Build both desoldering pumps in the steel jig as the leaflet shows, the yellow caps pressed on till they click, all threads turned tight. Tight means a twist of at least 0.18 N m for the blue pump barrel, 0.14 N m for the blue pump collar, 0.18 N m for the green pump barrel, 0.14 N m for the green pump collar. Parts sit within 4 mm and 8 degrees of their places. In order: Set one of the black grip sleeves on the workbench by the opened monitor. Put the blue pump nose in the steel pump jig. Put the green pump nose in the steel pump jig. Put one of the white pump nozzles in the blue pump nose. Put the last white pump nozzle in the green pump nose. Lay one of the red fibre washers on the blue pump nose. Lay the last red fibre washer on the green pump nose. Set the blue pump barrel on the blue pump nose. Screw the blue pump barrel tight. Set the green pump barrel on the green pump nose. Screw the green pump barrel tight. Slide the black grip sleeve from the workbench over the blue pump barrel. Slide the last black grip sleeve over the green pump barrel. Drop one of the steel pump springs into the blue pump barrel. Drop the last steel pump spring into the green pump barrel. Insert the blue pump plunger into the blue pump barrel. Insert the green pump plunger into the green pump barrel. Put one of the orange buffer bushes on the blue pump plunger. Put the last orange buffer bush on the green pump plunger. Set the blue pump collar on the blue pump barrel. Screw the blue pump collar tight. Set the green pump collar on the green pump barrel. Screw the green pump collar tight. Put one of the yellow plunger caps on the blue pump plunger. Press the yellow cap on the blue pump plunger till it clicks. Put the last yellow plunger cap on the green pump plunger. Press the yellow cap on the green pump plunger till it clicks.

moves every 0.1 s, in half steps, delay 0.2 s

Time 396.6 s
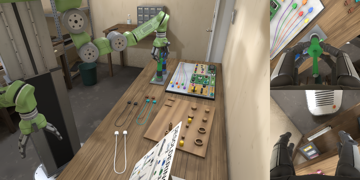C531 R396646388500600500578500562126t518426647i518574647m482574647r482426647e333605427 L539614538500600500401500484020t519518646i518482646m482483645r482518645e472572505

L499500498500608500500
L497500499500608500500
L497500499500608500500e500496500
L497500499500608500500
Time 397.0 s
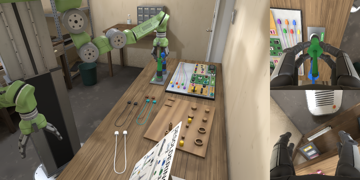C531 R396646388500600500578500562126t518426647i518574647m482574647r482426647e333605427 L539615538500600500415500552020t519518646i518482646m482483645r482518645e471568505

L499500498500608500500e500502500
L497500499500608500500e503506501
L497500499500608500500
L497500499500606500500e500496500
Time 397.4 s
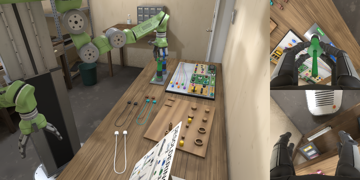C531 R396646388500600500578500562126t518426647i518574647m482574647r482426647e333606427 L539615538500600500478500598020t519518646i518482646m482483645r482518645e471568505

L497500499500608500500e503502501
L497500499500608500500e503506501
Re498494501 L497500499500608500500
L497500499500608500500e500500500
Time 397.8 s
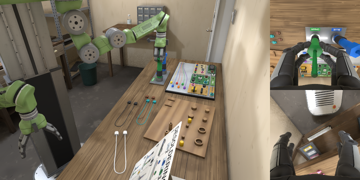C531 R396646388500600500578500562126t518426647i518574647m482574647r482426647e334606427 L539615538500600500555500584020t519518646i518482646m482483645r482518645e471568505

L497500499500608500500e503508501
L497500499500608500500e503508501
L497500499500608500500
L497500499500608500500e500500500
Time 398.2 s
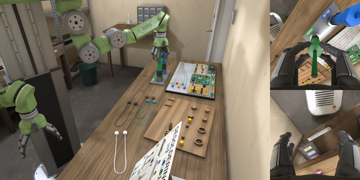C531 R396646388500600500578500562126t518426647i518574647m482574647r482426647e333606427 L539615538500600500598500518020t519518646i518482646m482483645r482518645e472568505

L497500499500608500500e500504500
L498500501500608500500e500502500
L498500501500608500500e500500500
L497500499500600500500
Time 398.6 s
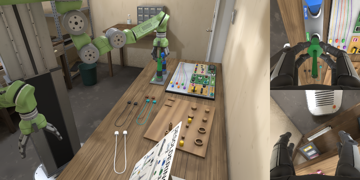C531 R396646388500600500578500562126t518426647i518574647m482574647r482426647e333606427 L539615538500600500575500434020t519518646i518482646m482483645r482518645e471568505

Re500498500 L497500499500588500500e500500500
L497500499500562500500
L497500499500530500500
hold
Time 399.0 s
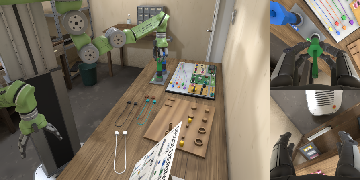C531 R396646388500600500578500562126t518426647i518574647m482574647r482426647e333606427 L539615538500600500531500405020t519518646i518482646m482483645r482518645e471567505

hold
Lt499490496i501516494m501515495r501485495
Lt500496499i500506499m500505499r500495499
Lt500501500i500499500m500499500r500501500
Lt500501500i500499500m500499500r500501500
Lt500502500i500498500m500499500r500501500
Lt500502500i500498500m500498500r500502500
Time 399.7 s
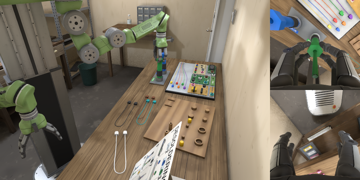C531 R396646388500600500578500562126t518426647i518574647m482574647r482426647e333606427 L539615538500600500527500404023t519519646i518480646m482481646r482520646e471567505

Lt500506500i500494500m500494500r500506500
Lt500512500i500488500m500487500r500513500
Lt500513500i500487500m500486500r500513500
hold
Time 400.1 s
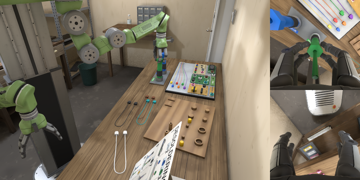C531 R396646388500600500578500562126t518426647i518574647m482574647r482426647e333606427 L539615538500600500528500404036t519526646i518474646m482475646r482526646e471567505

Lm500495500r500504500
hold
Lr500501501
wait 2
L498496501500466500500t500496500i500505500m500504500r500495500
L498494501500432500500
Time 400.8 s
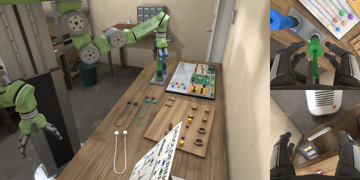C531 R396646388500600500578500562126t518426647i518574647m482574647r482426647e333606427 L539615538500600500528500404054t519535646i518465646m482465646r482535647e471567505

L499496498500408500500t500496501m500504501r500495500
L497498499500394500500t500499500i500501500m500501500r500498500
L497498499500388500500t500495499i500508499m500508499r500492498
L497498499502388499500t500498500i500502500m500502500r500498500
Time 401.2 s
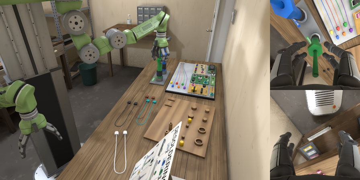C531 R396646388500600500578500562126t518426647i518574647m482574647r482426647e333606427 L539614538500600500573500431046t519531647i518469646m482469647r482531647e472571505

L497498499502388499500t500495499i500506499m500506499r500494499e503510501
L497500499500388500500t500501501i500498501m500499501r500502501e501498502
L497498499500386500500e501494502
L499498498500386500500
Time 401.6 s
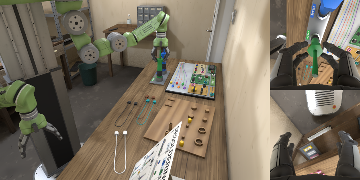C531 R396646388500600500578500562126t518426647i518574647m482574647r482426647e333605427 L539614538500600500598500519037t519527646i518474646m482474646r482526646e473573505

L499498498500388500500e501504502
L498500501500388500500m500499500e500498500
L498498501500386500500e498496501
L497498499500386500500e500502500
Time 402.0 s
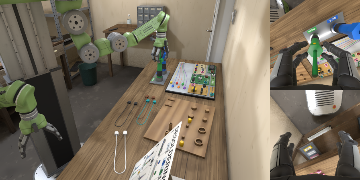C531 R396646388500600500578500562126t518426647i518574647m482574647r482426647e333605427 L539614538499600500560500580041t519529647i518471647m482472647r482528647e473573506

L497498499500386500500e500502500
L497498499500388500500e500500500
L498498501500388500500e498498501
L497498499500386500500e500500500
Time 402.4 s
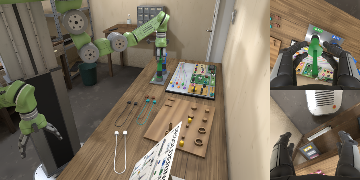C531 R396646388500600500578500562126t518426647i518574647m482574647r482426647e333605427 L539614538500600500470500595041t519529647i518471647m482471647r482528647e473573506

L497498499500386500500e500502500
L497498499500386500500e500502500
L497498499500388500500e500502500
L498498501502388499500e500500500
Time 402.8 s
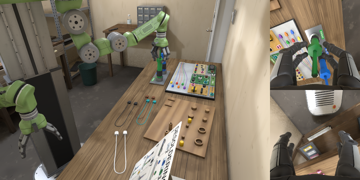C531 R396646388500600500578500562126t518426647i518574647m482574647r482426647e333605427 L539615538500600500413500550041t519529647i518471647m482471647r482528647e473574506

L497498499500386500500e500500500
L497498499500388500500e500502500
L497498499500400500500e500502500
L499498498500420500500
